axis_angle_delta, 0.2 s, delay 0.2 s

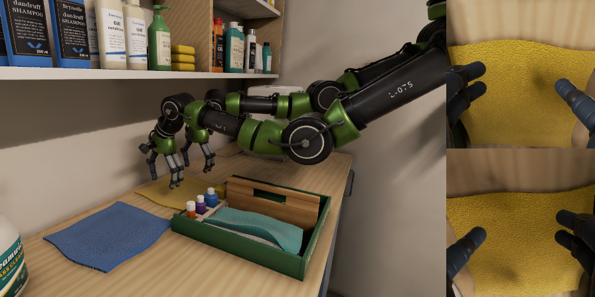R 771 55 69, 0 0 -100, -100 9 0, 72, tips 0 -45 146, 12 44 147, -12 44 147. L 785 218 71, 0 0 -100, 99 -16 0, 72, tips 0 45 145, 12 -44 147, -12 -44 147. Base. Camera 292 811 386, 43 -86 -27, -89 -45 2

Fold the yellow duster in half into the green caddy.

right position: -0.1 0.0 -1.3; gripper: 7.2; thumb: 0.0 0.0 0.0; index: 0.0 0.0 0.0; middle: 0.0 0.0 0.0
left position: 0.0 -0.1 -1.4; gripper: 7.2; thumb: 0.0 0.0 0.0; index: 0.0 0.0 0.0; middle: 0.0 0.0 0.0
base: 0.0 0.0 0.0
